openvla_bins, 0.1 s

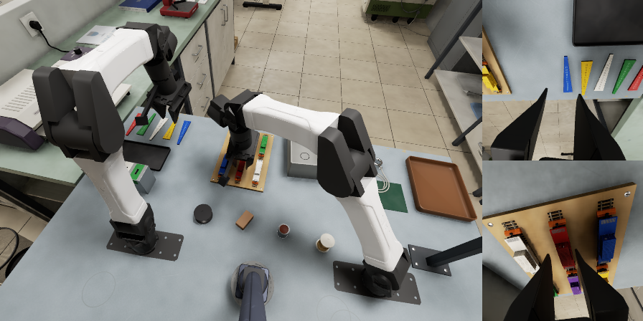R 0 17 727, 8 35 93, -97 -19 15, 33. L -222 -130 703, 3 40 92, -91 -38 19, 40. Camera 636, 0 -59 -80

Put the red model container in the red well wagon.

130 122 116 131 125 130 113 128 128 128 128 128 128 136
